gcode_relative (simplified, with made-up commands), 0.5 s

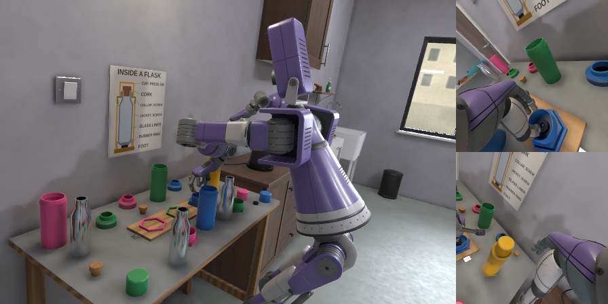R 446 -240 295, 0 0 -100, 96 29 0, 96, tips 15 -11 123, 24 105 124, 6 106 125, -10 40 66. L 438 46 78, 1 0 -100, -50 -87 -1, 27, tips 14 -26 123, 24 -67 125, 6 -69 125, -10 -43 56. Base. Camera -246 1052 571, 47 -85 -24, -85 -51 13

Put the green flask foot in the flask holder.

T2 G91 G1 X0.3 Y0.2 Z1.6
T2 M100 (thumb) 1.2 0.0 1.0
T2 M100 (index) -1.1 -0.8 1.0
T2 M100 (middle) 0.0 1.5 -0.4
T2 M100 (ring) 0.0 1.8 9.3
